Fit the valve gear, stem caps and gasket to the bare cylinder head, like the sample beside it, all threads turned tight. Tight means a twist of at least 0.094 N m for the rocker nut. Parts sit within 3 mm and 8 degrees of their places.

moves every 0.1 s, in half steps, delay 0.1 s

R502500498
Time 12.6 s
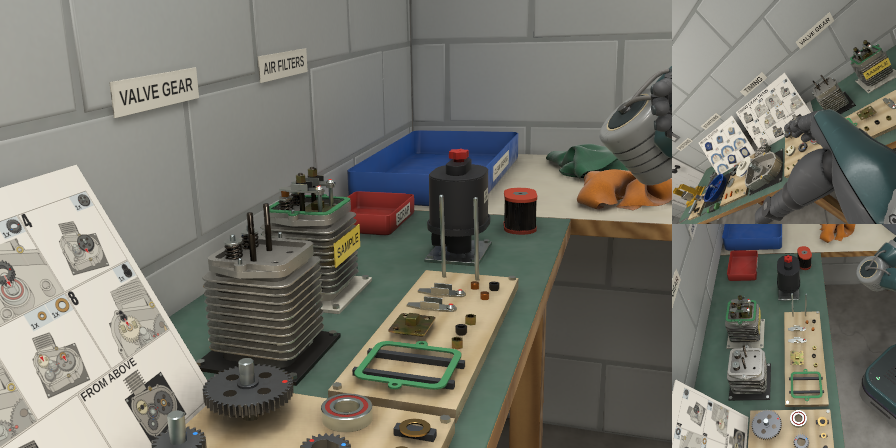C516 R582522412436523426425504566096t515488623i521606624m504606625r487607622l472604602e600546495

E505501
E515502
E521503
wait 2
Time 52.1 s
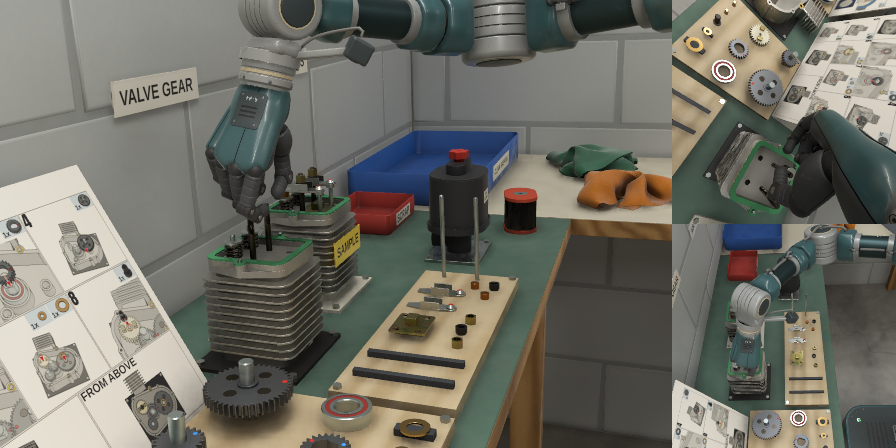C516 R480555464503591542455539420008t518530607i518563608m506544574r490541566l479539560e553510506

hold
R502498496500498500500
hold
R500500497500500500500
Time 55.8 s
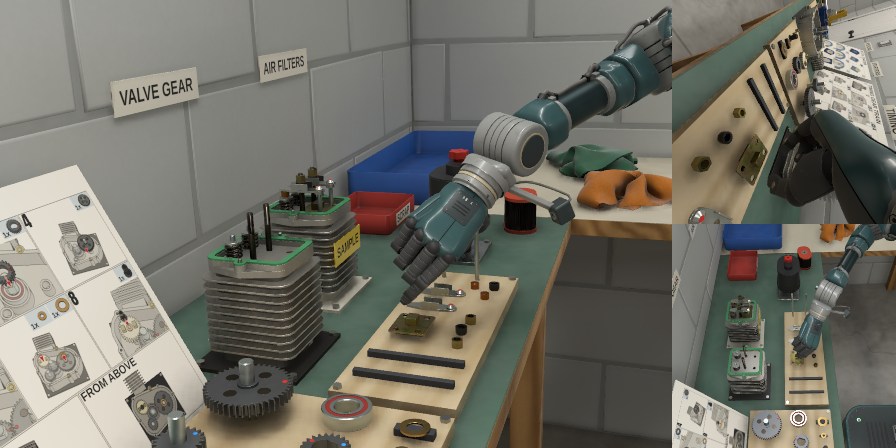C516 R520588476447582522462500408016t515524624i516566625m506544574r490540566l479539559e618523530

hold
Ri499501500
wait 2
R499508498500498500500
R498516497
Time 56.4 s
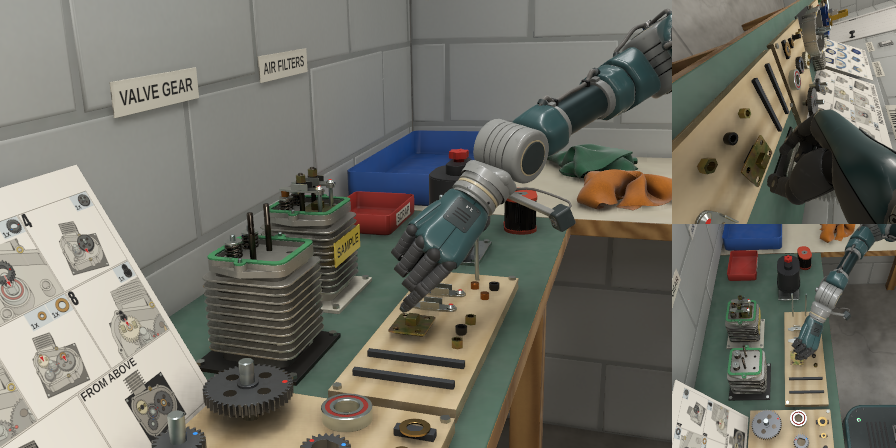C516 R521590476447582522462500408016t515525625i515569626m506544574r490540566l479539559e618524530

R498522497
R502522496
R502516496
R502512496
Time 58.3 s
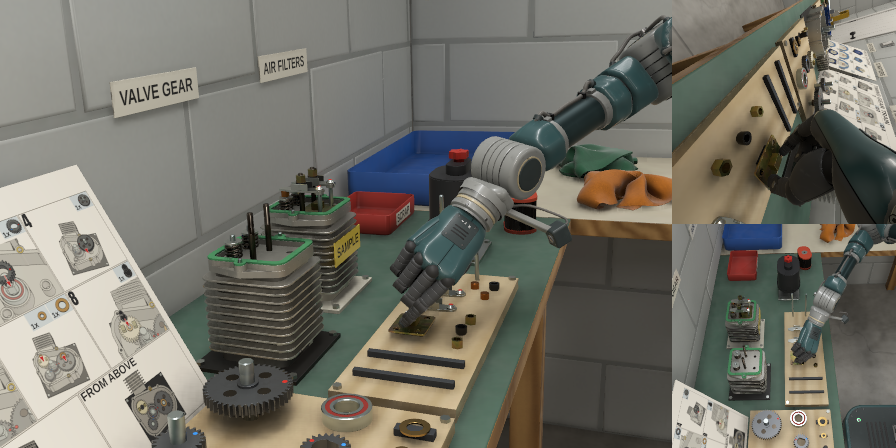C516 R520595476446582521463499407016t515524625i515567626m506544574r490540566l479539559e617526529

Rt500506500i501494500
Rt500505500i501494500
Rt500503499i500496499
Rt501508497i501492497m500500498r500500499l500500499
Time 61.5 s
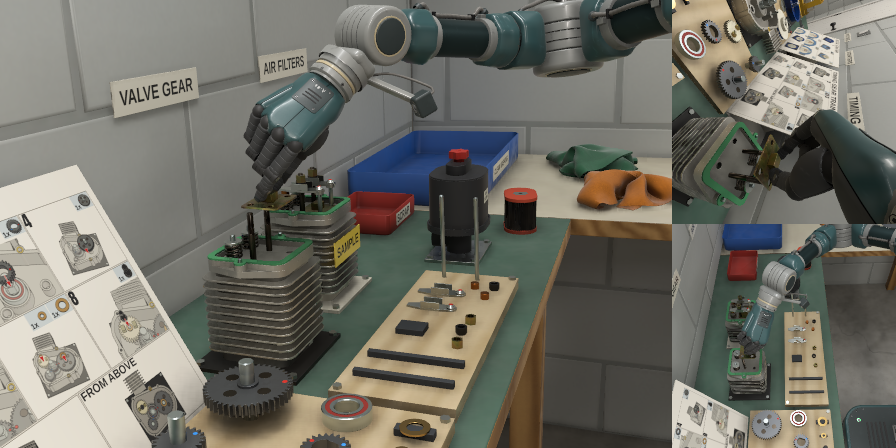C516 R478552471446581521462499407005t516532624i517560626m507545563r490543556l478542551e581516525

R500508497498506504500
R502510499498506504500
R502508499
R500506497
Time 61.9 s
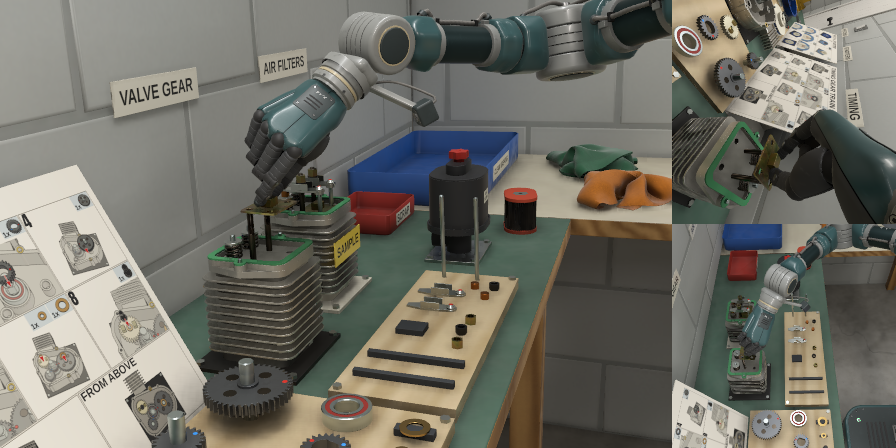C516 R478553472445581522459497409005t516532624i517560626m507545563r490543556l478542551e582518525

R500506497
R500506497500500500500
hold
hold
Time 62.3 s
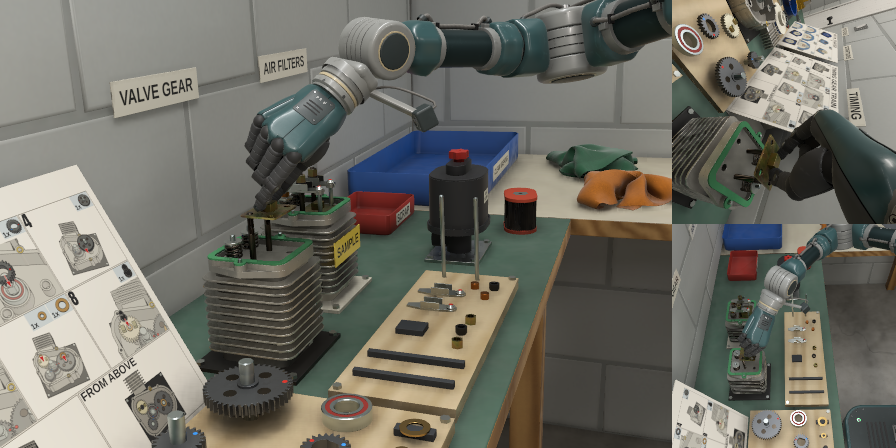C516 R477555472445581522459497409005t516532624i517560626m507545563r490543556l478542551e582518525

hold
R500512497
R500526497500498500500
R502538499500496500500
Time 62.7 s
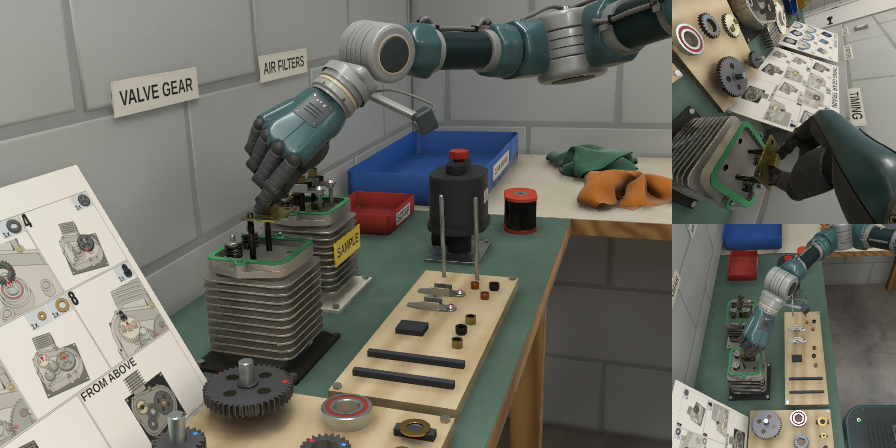C516 R477556472445581522459497409005t516532624i517560626m507545563r490543556l478542551e582519524

R502542499
R502542496500498500500e500510497
R500538497500498500500
R500526497
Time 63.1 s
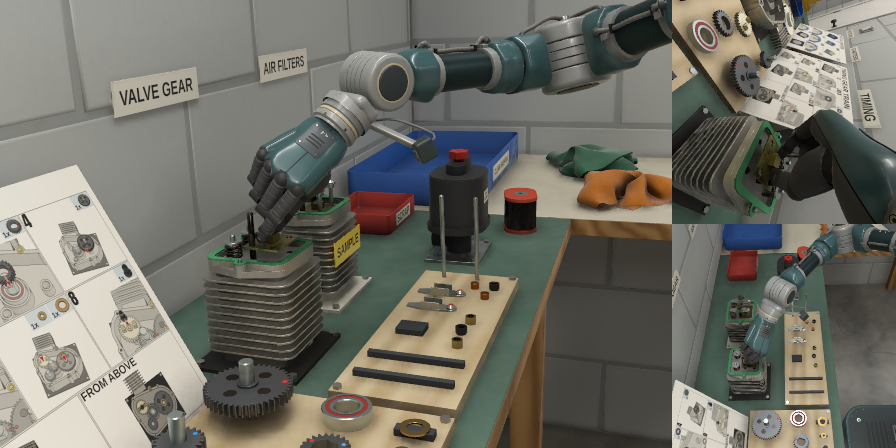C516 R477565472445581520461497408005t516532624i517560626m507545563r490543556l478542551e582522524

R502518496
hold
hold
hold
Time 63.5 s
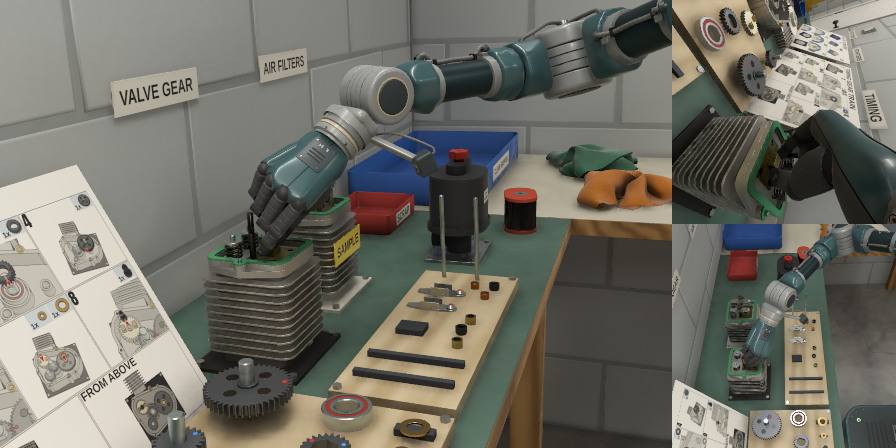C516 R477568472445581520462497408005t516532624i517560626m507545563r490543556l478542551e583523523

Rt501507498i500492497
Rt500501500i500499500
Rt500499500i500501500
Rt500499500i500502500
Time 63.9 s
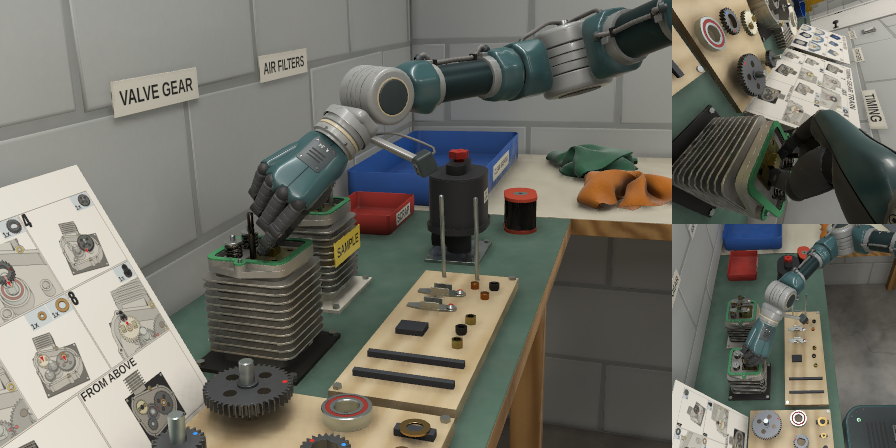C516 R477568472445581520462497408006t516531624i516560626m507545563r490543556l478542551e583523523

Rt500498500i500502500
Rt500497500i500502500
Rt499494500i499506500m500498503r500498504l500498503
Rt499493500i499507499m500498505
Rt498493500i498507499m500500507r500498507l501498506
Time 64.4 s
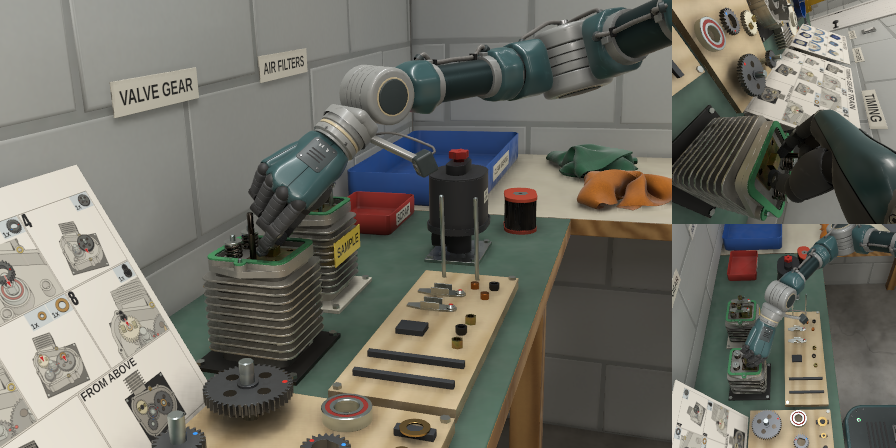C516 R477568472445581520462497408010t517529624i517563626m507544563r490542557l478542551e583523523

Rt498493500i498507499m500500506r500499507l500500504
R499500498t498498500i498505500m500500503r499499507l500500502
Rt500503500m500500502r499500505l500500502
R502494496i500499501m500500502r499501505
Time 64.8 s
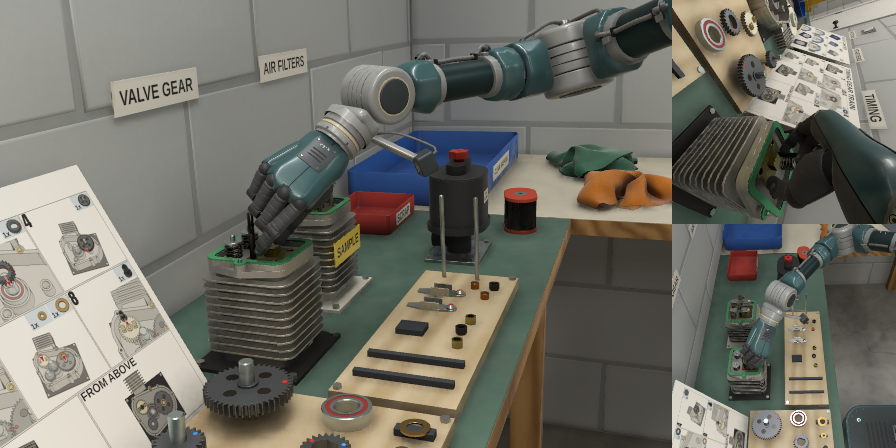C516 R478568472444581520462497408020t515522624i515570625m507543571r490540565l478540557e583523523

R508482494t500504500i500497500r500501503
R514464492t500504500i501497500m500500502r500500499l501499501
R519450489t501510498i502491498m500500499l501500499
R525444497t501514497i502487497m500500497r500500497l501500498
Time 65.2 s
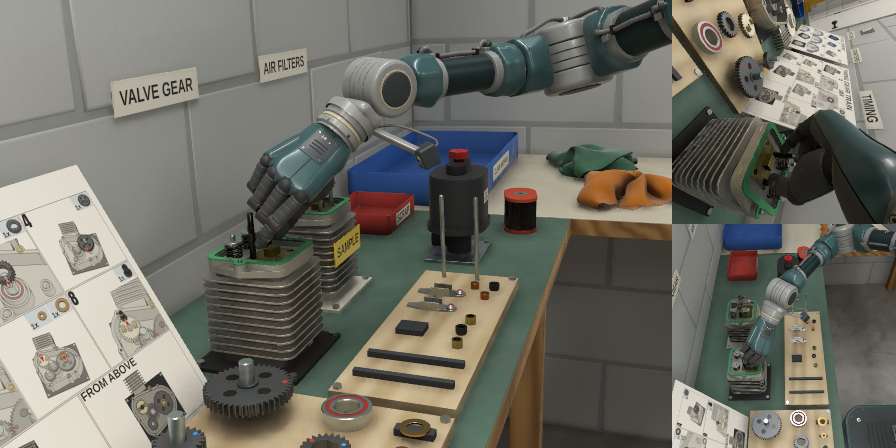C516 R479565471445581520462497408015t515526624i515569625m507543573r490540569l478540558e583522524

R536448514500500497500t500499500i500501500m499500502l500500501
R538460522t499493502i499505502m499500502
R532474522500500497500m500500502
R522490511m500501501
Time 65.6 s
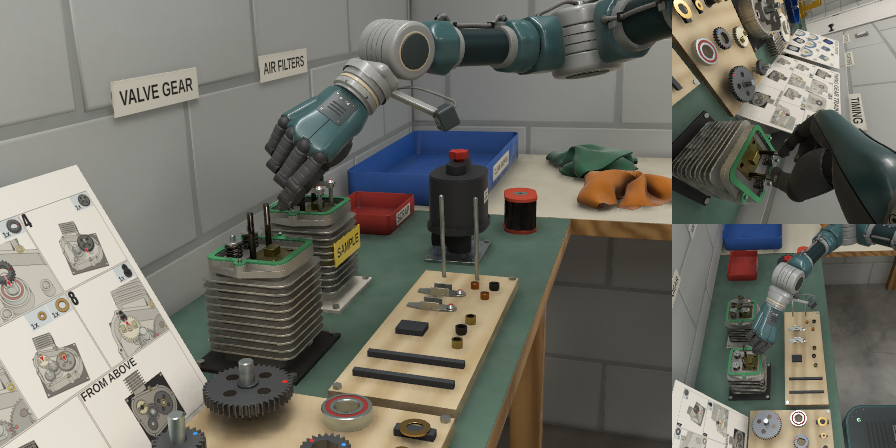C516 R484555473445581520462497408005t516533623i516563624m506543572r490540566l479539558e589517528

R510498503499498498500
R502500496
R499500496500500500500
hold
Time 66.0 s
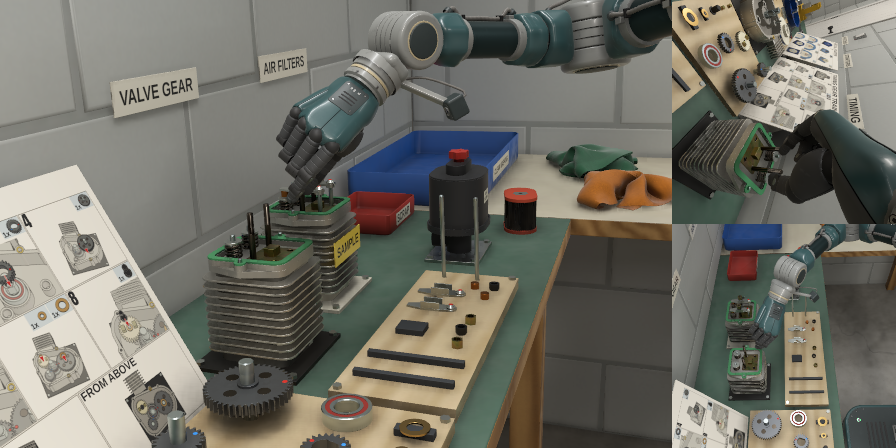C516 R488553475446582519462497407014t515527625i515567626m506544574r490540566l478539559e591516529

hold
hold
R517496510500500497500t501503500i500497500
R536496524t501507499i500495499m500500499
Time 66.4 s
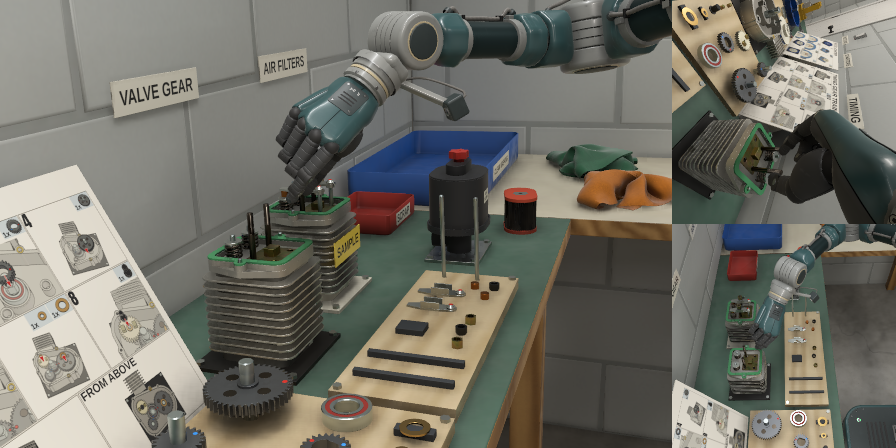C516 R488553475446582520462497408014t515527625i515567626m506544574r490540566l478539559e591516529

R564494543499500496500t500504500i499497500m500499500
R584498558498500494500t500503499i500497499
R597500569497500492500t500507498i501493498m500500499r500500498l501500499
R601506571499500491500t500501500i500498500m500501500r501500500l501500500
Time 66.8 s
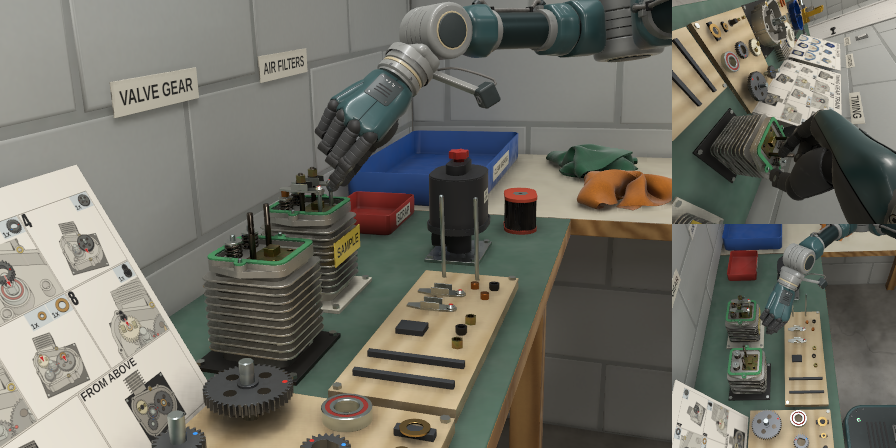C516 R502553486449584519462498408006t515532624i515563625m506543574r490540566l478539559e604513532

R600512569499500491500t500505499i500495499m500500499r500500499l500500499
R597516569499500491500t501508498i501493498m500500497r500500497l500500498
R592514565499500491500t500497501i500502501m500500501r500500501l500500501
R587514561499500491500
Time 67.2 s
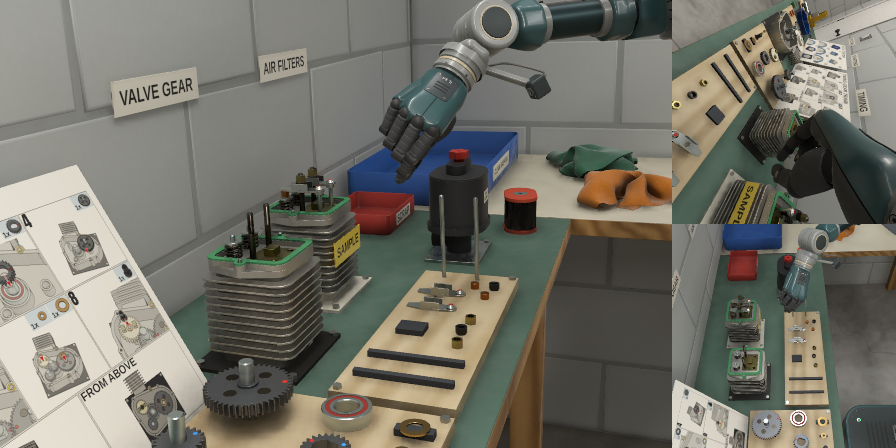C516 R523556501454587518462499408000t516539622i516555623m506543572r490540564l478539557e628506533

R581514556499500491500r500500502
R577514554500500493500
R573512552498500494500
R568516548498500494500
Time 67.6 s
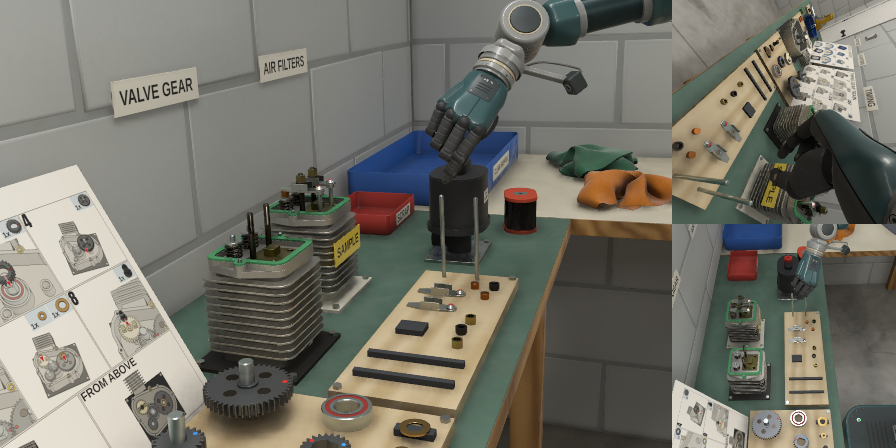C516 R540559513458589517462500408006t515532625i516562626m506544574r490540566l479539559e643498529

R546526531
R521532512
R504524499
R500508497
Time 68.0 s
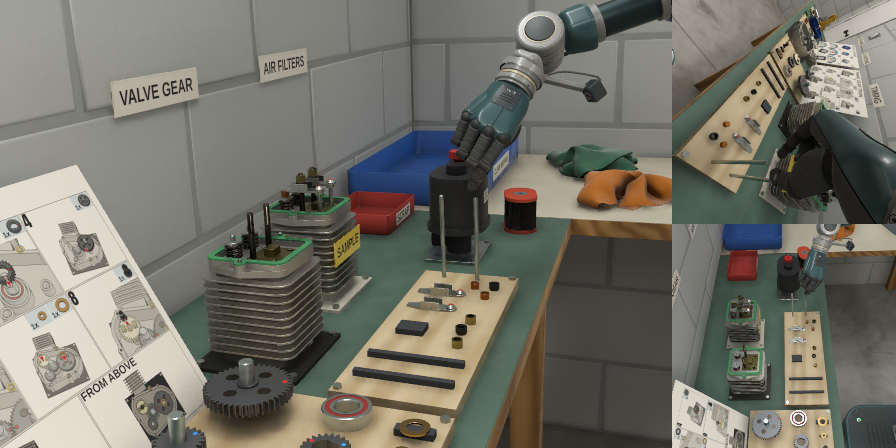C516 R548564519460590516462500407006t515532625i516562626m506544574r490540566l479539559e650494527

R500498497502500499500
hold
R500498497
hold
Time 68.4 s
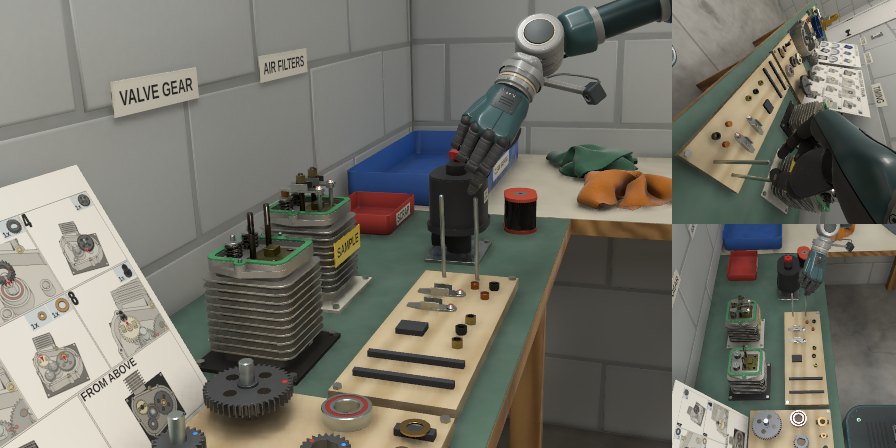C516 R548564519461591516462500407006t515532625i516562626m506544574r490540566l479539559e649494527

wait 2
R499512496
R499526496
R500530497
R503524498
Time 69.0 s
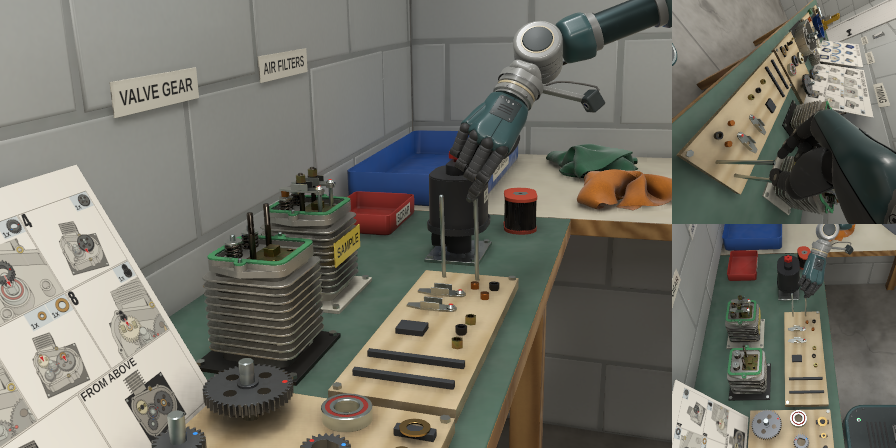C516 R548568519461590517462501407006t515532625i516562626m506544574r490540566l479539559e648495528

R502514496
hold
hold
hold
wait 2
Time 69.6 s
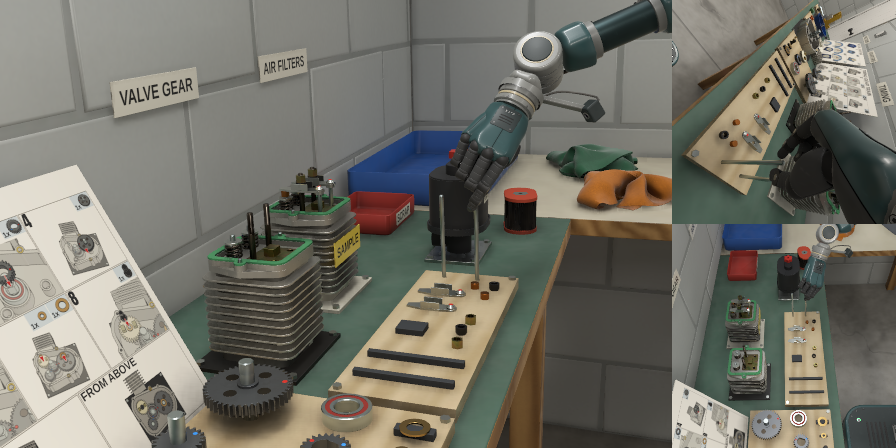C516 R548571519461591517462501407006t515532625i516562626m506544574r490540566l479539559e648495528

R499496496
hold
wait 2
Rt500506500i500495500
hold
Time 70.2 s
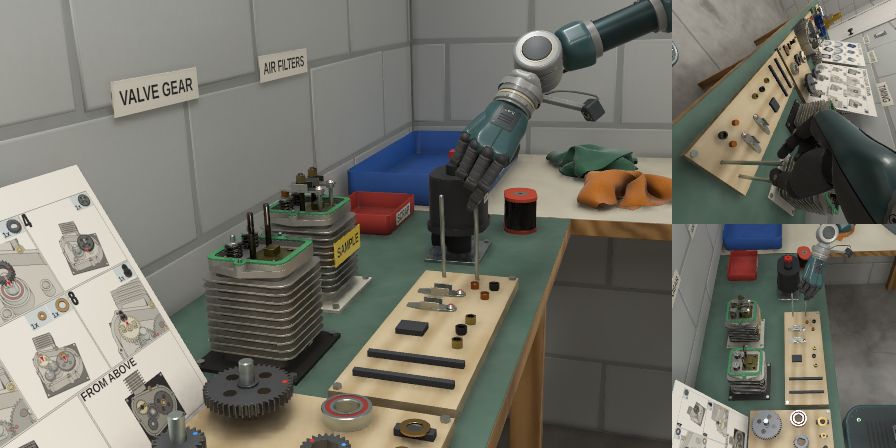C516 R548570518461591517462501407006t515532625i516562626m506544574r490540566l479539559e648495528

Rt500506500i501494500
Rt500506500i501494500
Rt500505500i501494500
Rt500503499i500496499
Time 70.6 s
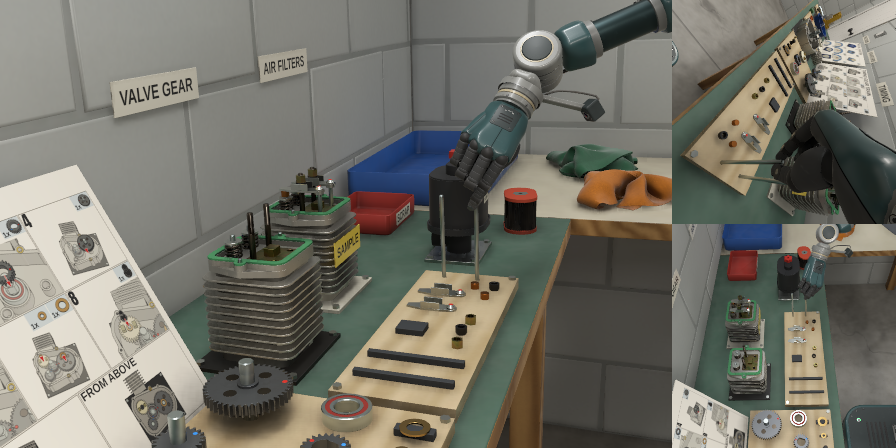C516 R548570518461591517462501407000t515538625i516556627m506544574r490540566l479539559e648495528

Rt501506497i501493497m500500498r500500498l500500498
Ri501494497m500500497r500500497
Rt501509497i501497498m500500497r500500497l501500497
R500500497t501509497i500498498m500500497r500500497
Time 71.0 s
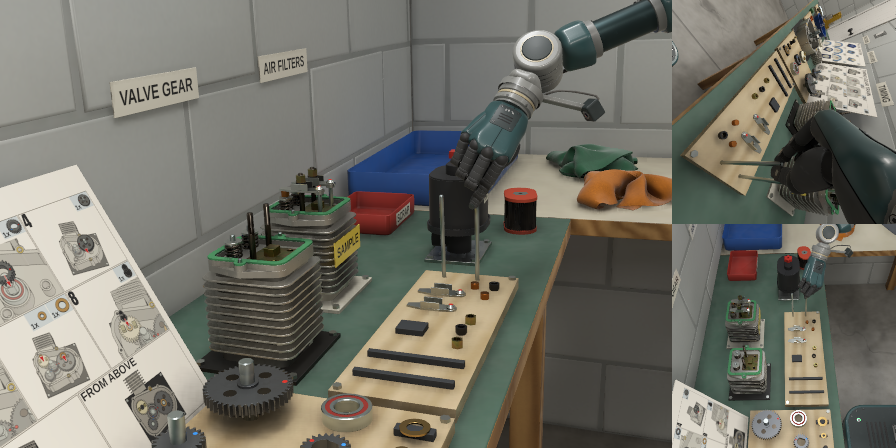C516 R548570518461591517462501407000t515536625i517552626m506544572r490540564l478539558e648495528

Ri500498498m500500497r500500497l501501498
Ri500498498m500500497r500500497l500500498
Ri500498498m500500497l500501498
Rt501504499i500499500m500500499r500500499l500500499
Rt500500501i500501500m500500502r500500501l500500501
Rt500499500
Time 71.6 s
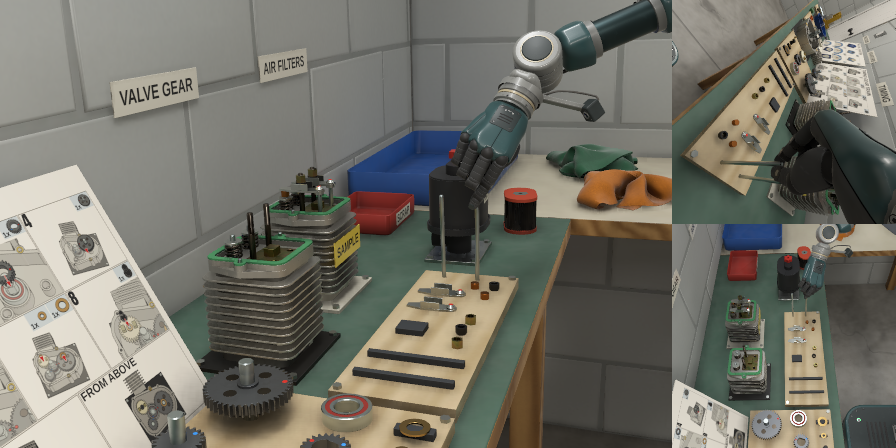C516 R548570518461591517462501407000t515538624i517551625m506544568r490540560l479540554e648495528

R500498497t500494500i499509501m500500504r500500502l501499502
Rt500491499i498513501m500500504r500500502l501499502
Rt500494499i498515501r500500502l501499502
Rt500498500m500500502r500500502l500500502
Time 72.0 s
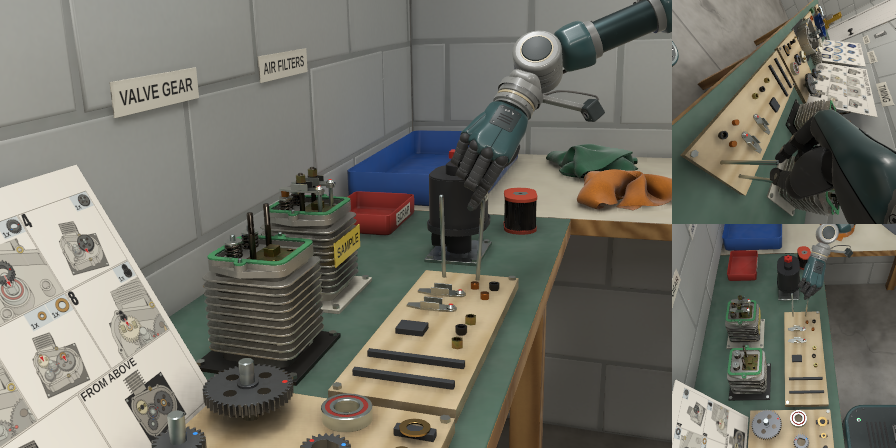C516 R548570518461591516462501407002t515533625i516556627m506544572r490540562l479539556e648495528

Rt500502500i500502499r500500502
Rm500500501r500500502l500500502
hold
Rl500500501
Rr500500501
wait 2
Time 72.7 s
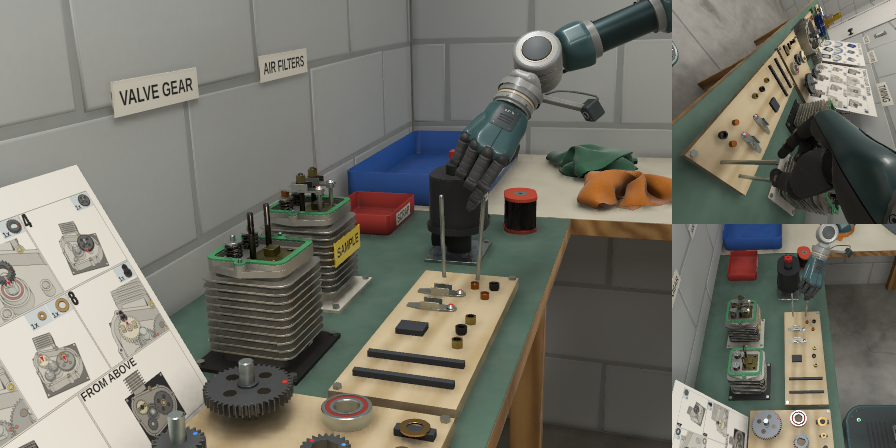C516 R548570518461591517462501407006t515532624i515562625m506544574r490540566l479539559e648495528

R500492497
R500480497
R500472497
R502470496
R502478496
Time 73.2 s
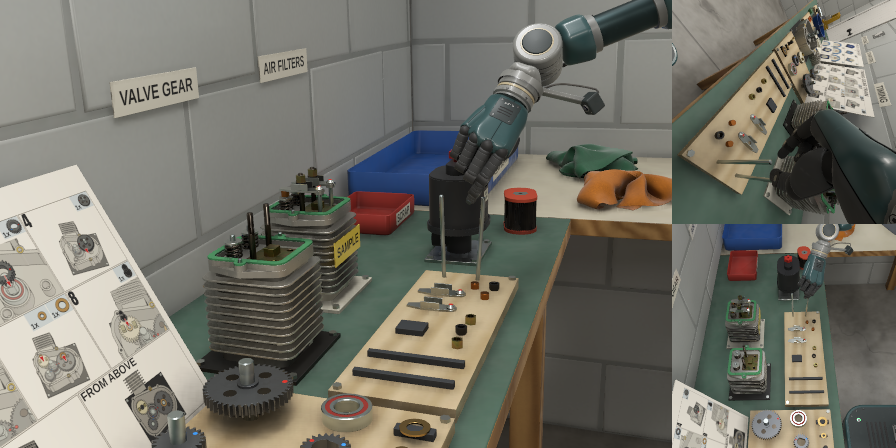C516 R548568519461590517462501407006t515532624i515562625m506544574r490540566l479539559e648495528

R500488497
hold
hold
hold
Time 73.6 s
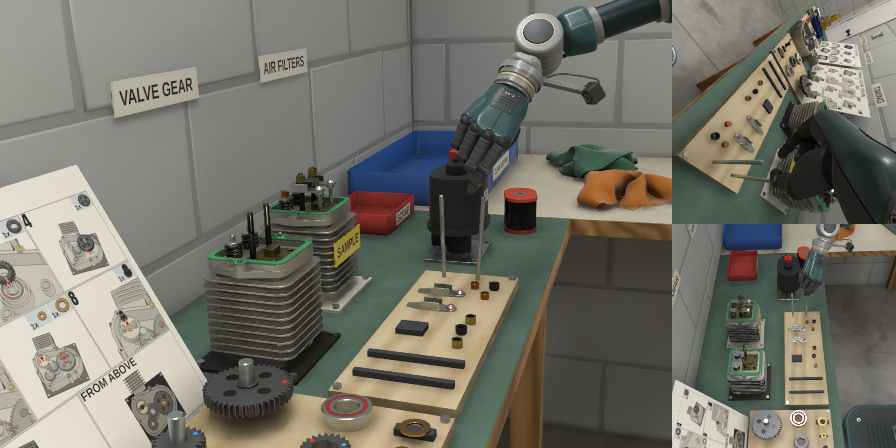C516 R548564518461591517462501407006t515532624i515562625m506544574r490540566l479539559e649494527

hold
R508506497
R513514498498500501500
R516520499
R516522499
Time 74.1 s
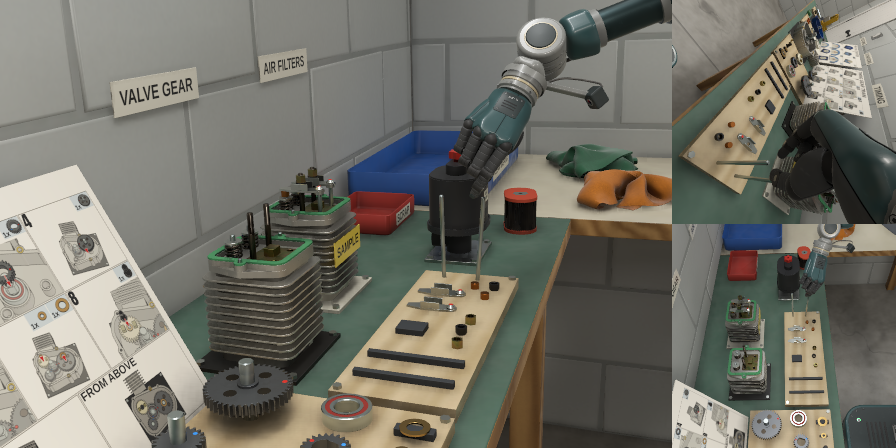C516 R549566519460590516462500407006t515532624i515562625m506544574r490540566l479539559e650493527

R510522498
R503516498501500502500
R500510497
hold
